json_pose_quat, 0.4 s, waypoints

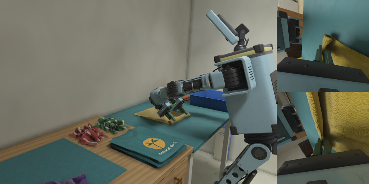R 431 -85 830, -78 0 -63, 63 1 -78, 6. L 435 99 828, -77 -1 -63, 63 1 -77, 7. Base. Camera -260 1378 1381, 60 -76 -24, -78 -63 2
{"right": {"position": [0.431, -0.085, 0.830], "rotation": [0.305, -0.637, -0.640, 0.303], "gripper": 0.006}, "left": {"position": [0.435, 0.099, 0.828], "rotation": [0.301, -0.635, -0.642, 0.304], "gripper": 0.007}, "base": [0.000, 0.000, 0.000]}

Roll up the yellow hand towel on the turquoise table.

{"right": {"position": [0.432, -0.084, 0.829], "rotation": [0.323, -0.627, -0.631, 0.323]}, "left": {"position": [0.437, 0.099, 0.828], "rotation": [0.321, -0.625, -0.633, 0.323], "gripper": 0.008}}
